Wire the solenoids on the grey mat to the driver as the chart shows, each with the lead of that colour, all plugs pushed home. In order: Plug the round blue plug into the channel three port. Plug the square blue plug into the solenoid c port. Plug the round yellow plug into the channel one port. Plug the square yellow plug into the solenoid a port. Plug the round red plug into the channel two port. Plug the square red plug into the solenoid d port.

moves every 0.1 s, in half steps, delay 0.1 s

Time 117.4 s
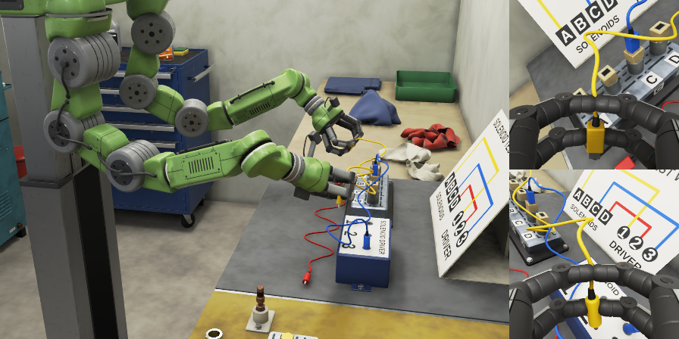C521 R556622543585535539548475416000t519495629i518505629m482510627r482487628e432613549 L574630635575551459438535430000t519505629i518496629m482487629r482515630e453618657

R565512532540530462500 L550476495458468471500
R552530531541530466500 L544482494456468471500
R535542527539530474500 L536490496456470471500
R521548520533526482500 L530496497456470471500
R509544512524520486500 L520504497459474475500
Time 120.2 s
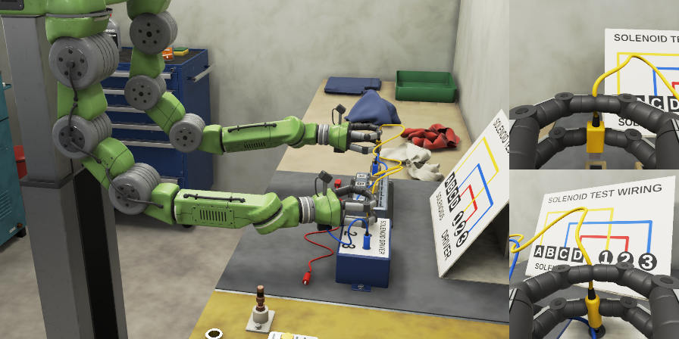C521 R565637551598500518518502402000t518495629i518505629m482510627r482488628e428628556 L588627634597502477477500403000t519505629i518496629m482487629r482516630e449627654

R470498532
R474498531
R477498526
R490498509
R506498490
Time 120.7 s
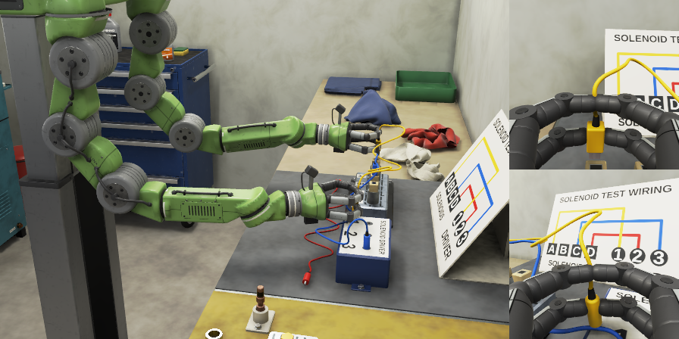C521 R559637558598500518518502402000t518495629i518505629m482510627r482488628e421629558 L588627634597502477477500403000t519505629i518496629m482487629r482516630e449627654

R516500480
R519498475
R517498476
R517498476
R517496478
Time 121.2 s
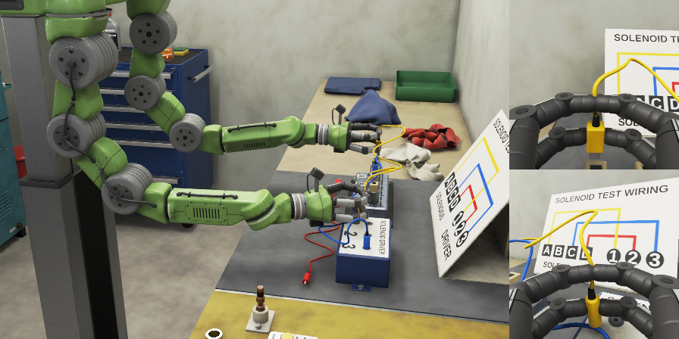C521 R564637552598500518518502402000t518495629i518505629m482510627r482488628e427628556 L588627634597502477477500403000t519505629i518496629m482487629r482516630e449627654

R516494480
R509488486500502500500
R503480493
R498486500
R496492501
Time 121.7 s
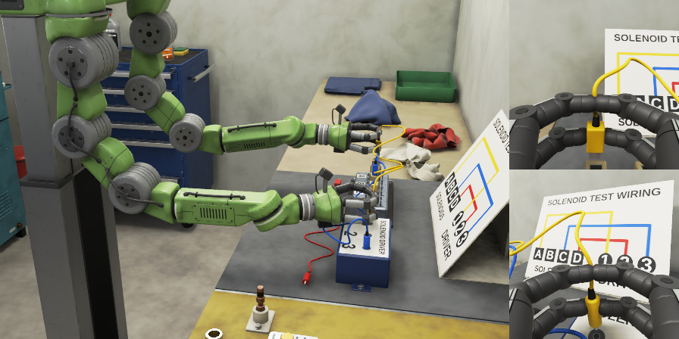C521 R567634548599500517517502401000t518495630i518505629m482510627r482488628e430627555 L588627634597502477477500403000t519505629i518496629m482487629r482516630e449627654

hold
R498498500
hold
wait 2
R498504500 L494504499
R498512500 L492510500
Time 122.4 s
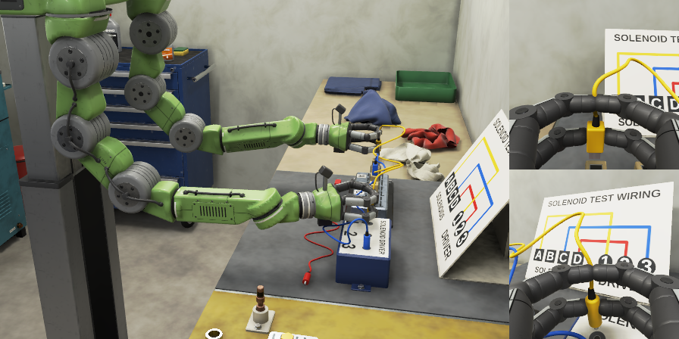C521 R567634549599500517517502401000t518495630i518505629m482510627r482488628e430627555 L587628634597502478478500403000t519505629i518496629m482487629r482516630e449627654

R500518500 L492516500
R500518500 L496516499
R498516500 L498516499
R498512500 L498512499
hold
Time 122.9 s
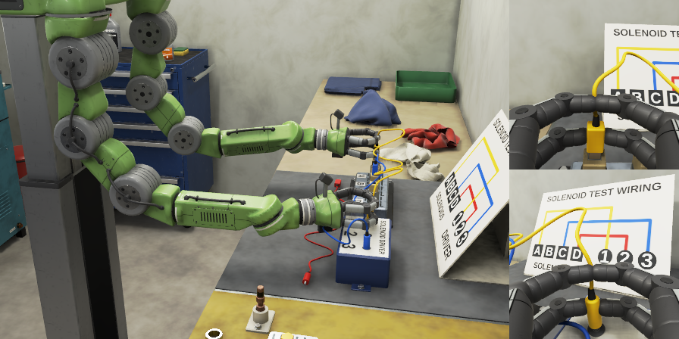C521 R567638548599500517517502401000t518495629i518505629m482510627r482488629e431629555 L587631634597502477477500403000t519505629i518496629m482487629r482516630e448630654

hold
Lm500532473
L498506500
hold
hold
R500500502
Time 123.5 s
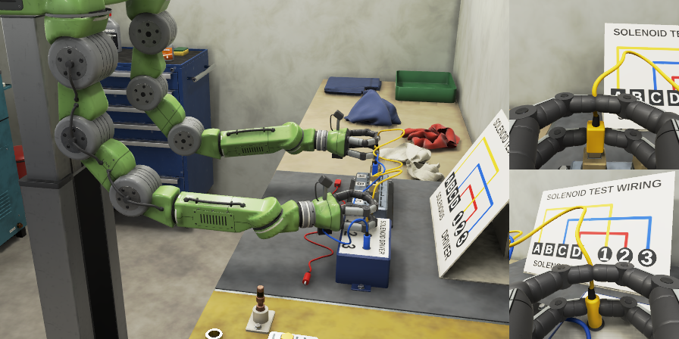C521 R567639548599500517517502401000t518495629i518505629m482510627r482488629e431629555 L587631634597501477477500403000t519505629i518496629m482487629r482516630e449630654

R500502502
R499504502
R499506502
hold
hold
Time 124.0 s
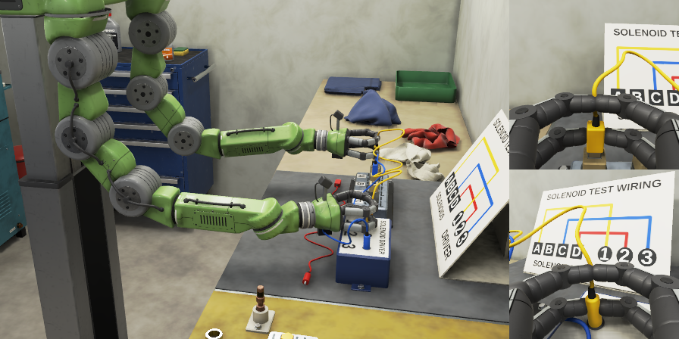C521 R567640548599500517517502401000t518494630i518505629m482510627r482488629e431629554 L586631634597501478478500403000t519505629i518496629m482487629r482516630e449630654

R500500502
R500494502
R502488501
R505486503
R505490503
R507498503
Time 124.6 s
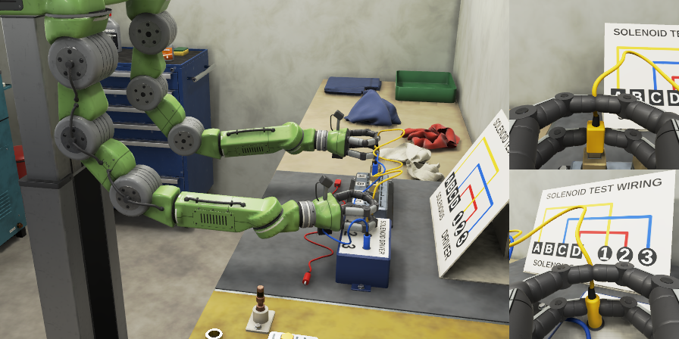C521 R567640548599501517517502401000t518495630i518505629m482510627r482488629e431629555 L587631634597502477477500403000t519505629i518496629m482487629r482516630e449630654

R507502503
R505506503m500470477
hold
hold
R505502503
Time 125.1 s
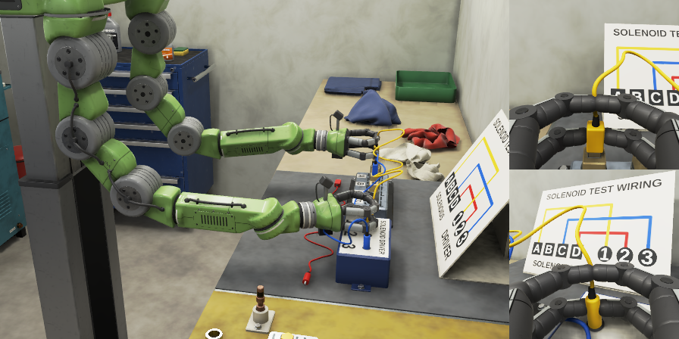C521 R567640548599500517517502401000t518494630i518505629m482510627r482488628e432629554 L586631634597501478478500403000t519505629i518496629m482487629r482515630e449630654

R505496503
R507494503
R511492504
R511498504m500470478
R511504504r500533475
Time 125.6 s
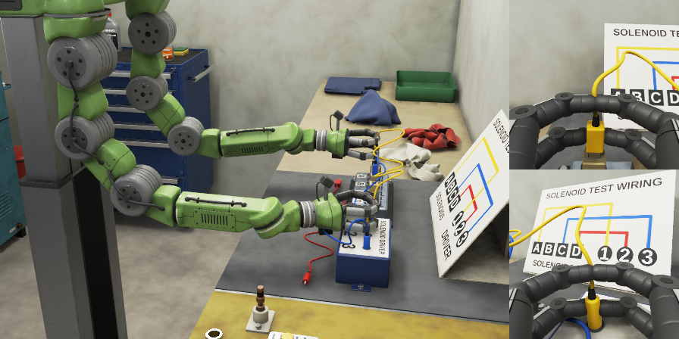C521 R568640548599501517517502401000t518495630i518505629m482510626r482488628e432629554 L586631634597501478478500403000t519505629i518496629m482487630r482515630e449630654

R509508504m500470479
R509512504
R507512504m500471480
Rr500532475
Rm500472480
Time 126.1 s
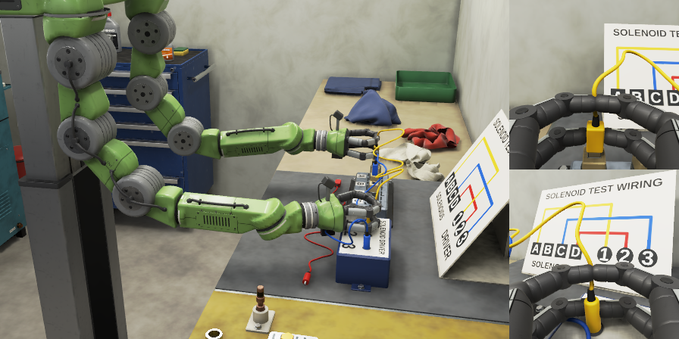C521 R570640549598499517517502402000t518495629i518505629m482505627r482495628e434629554 L587632634597501478478500403000t519505629i518496629m482488629r482516630e449630654

Rm500474477r500526476
R494508501m500474476r500526475
hold
Ri500468471r500526475
R496504501t500514490i500477482m500482485r500518484 L498508500
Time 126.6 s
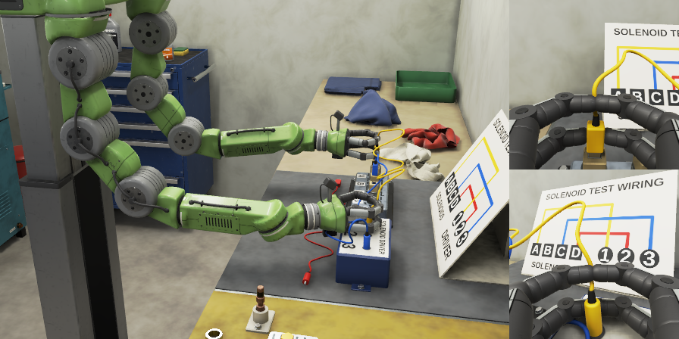C521 R570640549599499517517502402000t518495629i518505629m482505628r482495628e433629554 L587632634597502478478500403000t519505629i518496629m482488630r482516630e449630654

R496500501t500497498i500498496m500500497r500500496 L498512500
R496498501t500485503i500515501m500515502r500485502 L498518500
R496496501t500483504i500518503m500516503r500483502 L498518500
R499496502t500483504i500519504m500515503r500484502 L496524501
Rt500485504i500508502m500507502r500492501 L498530500
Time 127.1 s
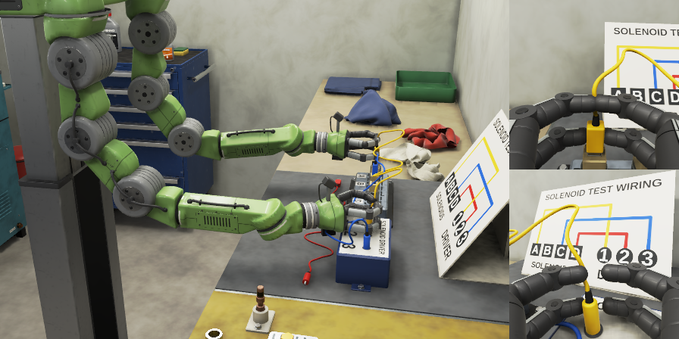C521 R569640548599499517517503401019t518485628i518520630m482519630r482479631e433629554 L586633634597501478478500403000t519505629i518496629m482487630r482515630e449631654

R506498507t500486503i500502500m500502500r500499500 L498534500
R503500503t500496501i500499500 L498536500t499479483i500531471
Rt500504500 L496538501r500467473
Rt500506499 L494534499
L496536501501500504500
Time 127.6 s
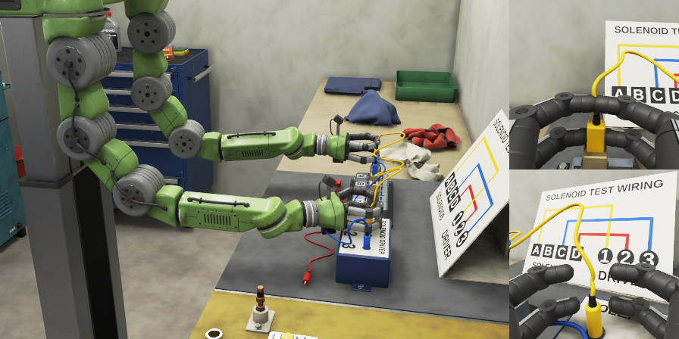C521 R569639548599500517517502401029t518477631i518522631m482521630r482478631e433629554 L587634634598500478478500402000t518505629i518496629m482488629r482515629e450632654

hold
Rt500501500
R505502503
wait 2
R505502505
R510504506
R512506506
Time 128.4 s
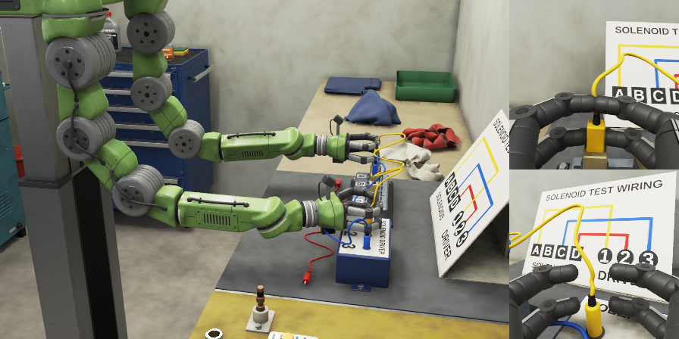C521 R569639549599500517517502401027t518478631i518522630m482521630r482478631e434629554 L587634634598500478478499402000t518505629i518496629m482488629r482515629e450632654

hold
hold
hold
hold
R496502501 L496520499
R487500499 L496508499m500531474r500467474
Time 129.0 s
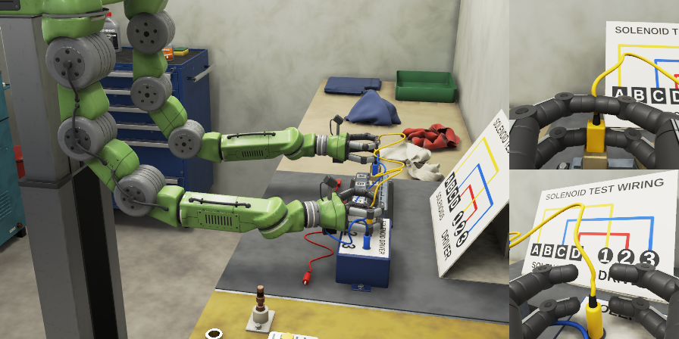C521 R569640549599500517517502401027t518478631i518522630m482521630r482478631e433629554 L587634634598500478478499402000t518505629i518496629m482488629r482515629e450632654

R472498496499498502500 L496504501t501487489i500522481m500524482r500474482
R458496495497496503500 L494502501t500503498i500502496m500506495r500491495
R445492492489490507500 L494500501t500515502i500485501m500492501r500505501
R440490489482484512500t500501500i500498500m500499500r500502500 L496500501t500517503i500481502m500490501r500507501
R442488487476478520500t500503499i500495498m500495498r500505498 L496498501t500515502i500481502m500489502r500507501
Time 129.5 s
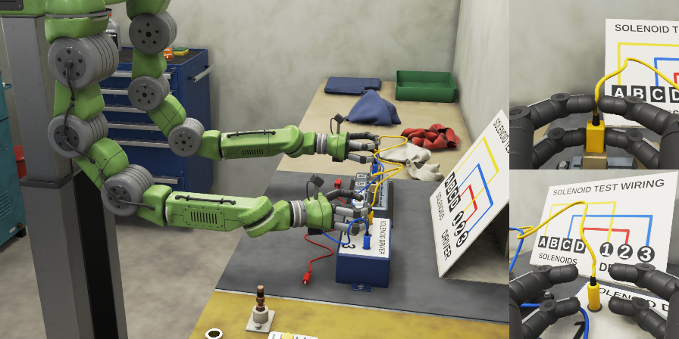C521 R558639547597507523524496403027t518479631i518521630m482521630r482478631e424628555 L587634634598502478478499402016t518518631i518485629m482483630r482518630e449631654

R445488486469472526500t500501500i500499500m500499500r500502500e488466493 Lt500505500i500491501m500494501
R448486481464470531500t500504498i500494497m500493497r500507497 L492496500t500500499i500498500m500499500r500501500
R451488476460470532500t500500501i500501501m500501501r500499501 L484498502t500498500i500502500
R456492471458470532500t500499501 L475500506502502501500
R460492468458472532500 L467498508507506503500t500499500
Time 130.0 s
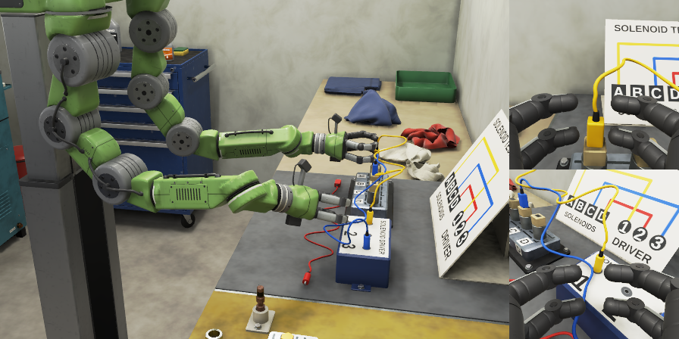C521 R544637541580545539553474420022t518481631i518519630m482519630r482481630e424619552 L583634635597503477477501403028t518522631i518478630m482478630r482522630e446630655

R461496464456472533500 L461498511514510507500
R462504460457474535500 L460498511521516512500
R465512457457476535500 L463500511530524516500
R467520456457476537500 L466506512537530520500t500503500i500497500m500497500r500503500e502498508
R470530460457476537500 L470510511540532524500t500509500i500491500m500491500r500508500
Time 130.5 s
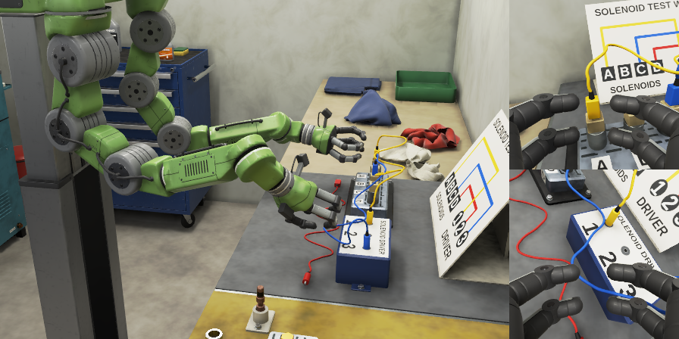C521 R534640531556577531576468443024t518480631i518520630m482519630r482480631e433611546 L574635637591521463460518410028t518522631i518478630m482478630r482522630e440629656

R473538463458478539500 L472512511543532525500t500513504i500486506m500486506r500514506
R479544470460478538500 L474514510543532525500t500513509i500486509m500486509r500514509
R482546475462476538500 L472518511543534525500i500490508r500510508
R486544485465478535500 L471518507543534525500
R492538492470482530500 L472516504541534525500
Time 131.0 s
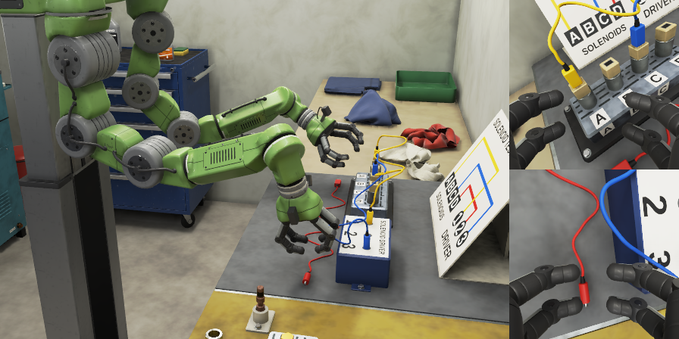C521 R528654522519598505595483473024t518480631i518520630m482519630r482480631e444607545 L565641639567559454428537441061t518538640i518461640m482461639r482539640e448625658

R495528497478488521500 L472516502541534527500
R498516499487492513500 L472514502541534527500
R496506499494496508500 L473512500541534527500t500501500
R496502501499498502500 L475512498541534527500
L477514499541534527500
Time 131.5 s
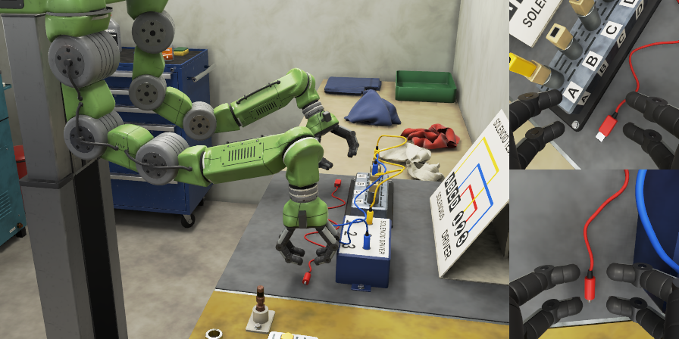C521 R528657521510599498597490480024t518480631i518520630m482519630r482480631e449607546 L558646640539585464408532476062t518539640i518461640m482461639r482539640e461618658

L481516498539536528500
L487520497539536528500
L489522496539534528500
L491522498534530525500
L495520497529526520500
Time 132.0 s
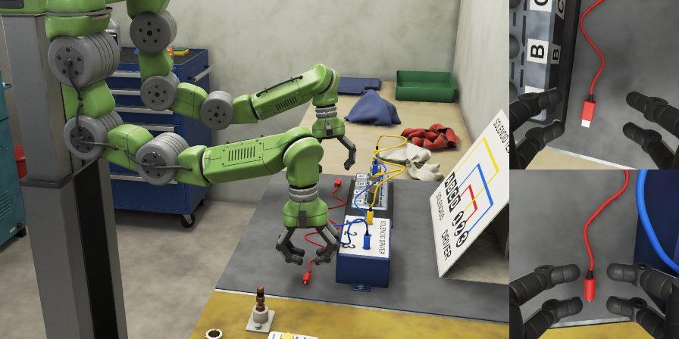C521 R528657521510599498597490480024t518480631i518520630m482519630r482480631e448607546 L554652640506599491402507517062t518539640i518461640m482461639r482539640e474609652

L498514499522520513500
L496508499514512509500
L496504499
hold
L498498500500500500500
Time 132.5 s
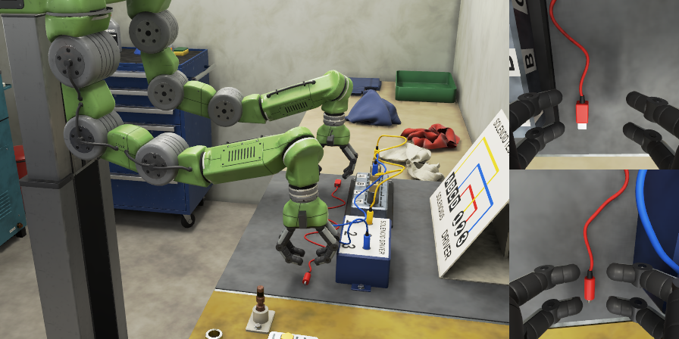C521 R528657521510599498597490480024t518480631i518520630m482519630r482480631e448607546 L554654639500600500403500525062t518539640i518461640m482461639r482539640e478607649

hold
hold
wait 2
R496498499
R493496497
R493496497
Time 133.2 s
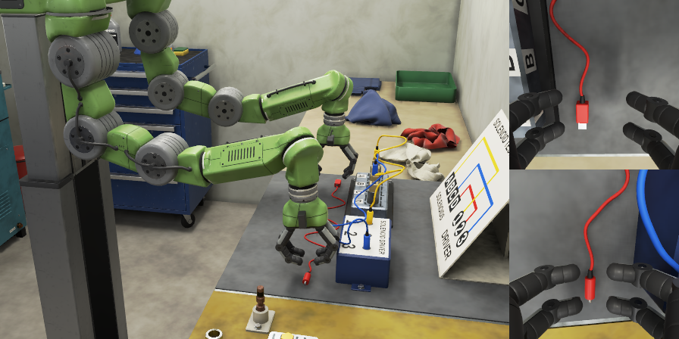C521 R527657521510599498597490480024t518480631i518520630m482519630r482480631e448607546 L554654639500600500403500525062t518539640i518461640m482461639r482539640e479606649

hold
R496500501
hold
hold
R499504502 L497504503
R497512503 L495512503
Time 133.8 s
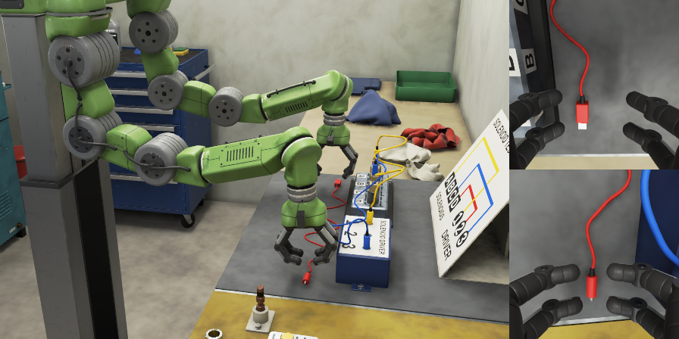C521 R527658521510599498597490480024t518480631i518520630m482519630r482480631e448607546 L554655640500600500403500525062t518539640i518461640m482461639r482539640e479607650

R497522503500502500500 L495522503
R497532503 L494528501500502498500
R499534502 L494530501
R498534500 L496528501
R500528500 L500526500
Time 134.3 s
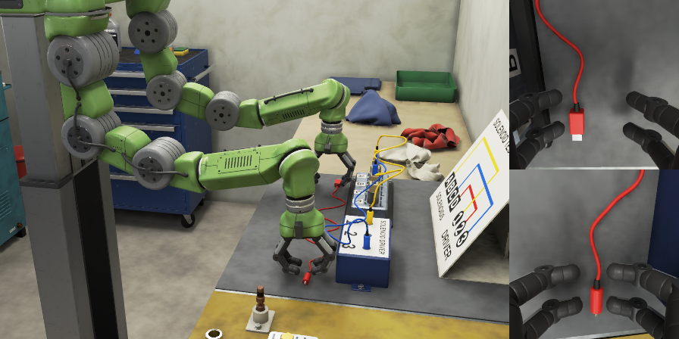C521 R526666521510599498597489479024t518480631i518520630m482519630r482480631e447610547 L553663640500600500403500526062t518539640i518461640m482461639r482539640e477610650

R498520500t500501500r500501500 L500518500i500501499m500501499r500499499
R498512500t500506500i500495500m500495500r500505500 L496512501t500498498i500502500m500502500r500498500
Rt500505500 L492508502t500492498i500511498m500511498r500489498
Rt500504501i500495500m500495500 L490510502t500481494i500527492m500526492r500473492
Rt500502501i500495500m500501500r500504501 L492514502t500471487i500542480m500541480r500459481
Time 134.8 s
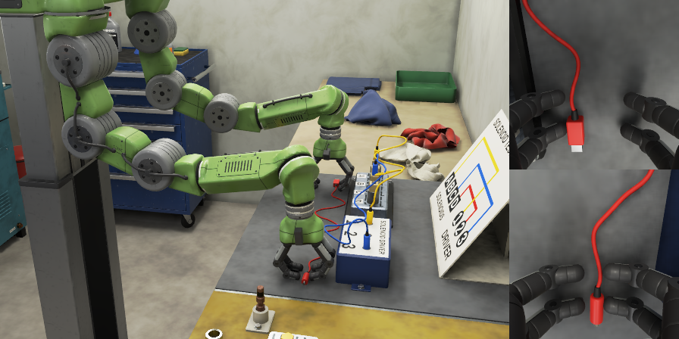C521 R526667521510599498597490479015t518484629i518515630m482515630r482484630e447610547 L551665641500600500403500526042t518530637i518472637m482473637r482529637e476612650

Ri500495500r500504501 L498512500t500474486i500536479m500535479r500463479
Rt500502501i500495500r500504501 L500508500t500511501i500487499m500488499r500512498
Rt500503501i500495500r500504501 L500506498t500520504i500471504m500480500r500517499
Rt500503501i500495500r500504501 L501504498t500517503i500471504
Rt500503501i500495500r500504501 L501504498t500498501i500497502m500500501r500499501
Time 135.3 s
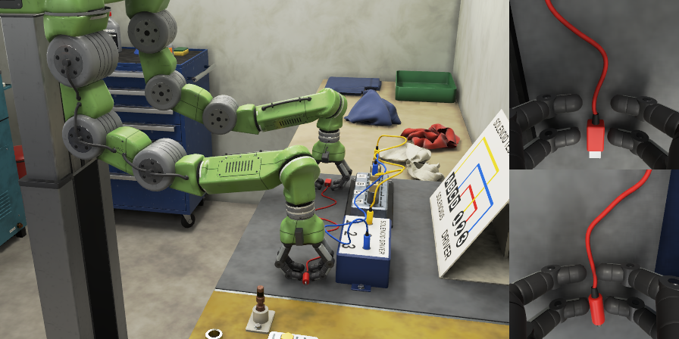C521 R526667521510599498597490479005t518487629i518508631m482517631r482488630e447610547 L552667640501600500403501526039t518526631i518472631m482472630r482528630e475613650

Rt500503501i500495500r500501501 L502504500t500501502i500501500m500501500r500499500
Rt500503501i500495500r500499501 L502504500t500497501i500518493m500516494r500484494
Rt500503501i500494500 L504506499t500483489i500533481m500531482r500469482
Rt500504501 L504506499t500477486i500535477m500535477r500465477
Rt500499501i500498499 L504504499t500482489i500524486m500526484r500474484
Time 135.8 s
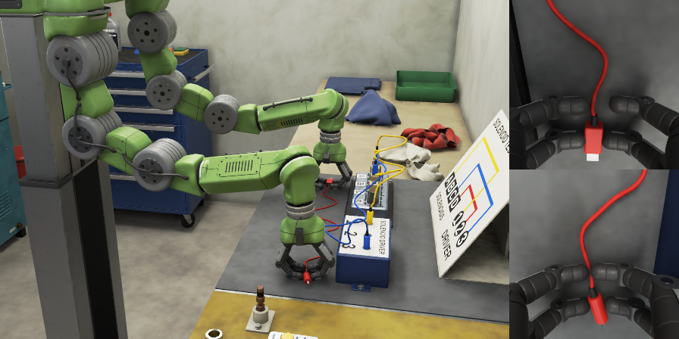C521 R526667521510599498597490479000t518489631i518504632m482518631r482488630e447610547 L552667640500600500403500526000t518512623i518499617m482486625r482515626e476612650

Rt500509494i500484488m500484491r500515491 L503502497t500496500i500505503m500522489r500477488
Rt500518487i500473476m500472481r500527480 L503504497t501500502i500497510m500517492r500482492
Rt500523482i500468466m500468473r500532472 Lt501501501i500494510m500513494r500484493
Ri500469469m500469476 Lt500496496i500500504m500518490r500479489
Rt500521484r500531474 Lt500499497i500498502m500513493r500484492
